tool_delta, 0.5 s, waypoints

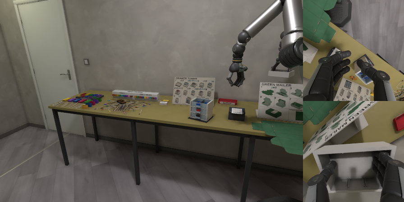R 1081 325 1546, 3 100 -3, -60 5 80, 94, tips 0 -54 148, 23 58 148, 0 58 148, -23 58 148. L 558 323 1235, -1 100 0, -99 -1 -16, 15, tips 0 17 144, 23 -15 146, 0 -16 146, -23 -15 146. Base. Camera 659, -1 32 95, 100 4 0

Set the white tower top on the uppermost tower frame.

R503503499500499500518t500488497i500506498m500506498r500507499 L499504502501500500501t500500500i500500500m500500500r500499500 B503593527
